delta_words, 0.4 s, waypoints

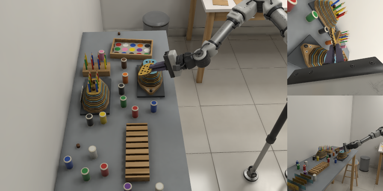R 41 882 1019, -91 39 16, -35 -91 25, 6. Base. Camera 1032, 0 72 69, 100 0 0

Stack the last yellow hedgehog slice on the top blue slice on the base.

R right 15 up 1 away 72 tipaway 9 ccw 11 tipleft 9 close 2 B500500500
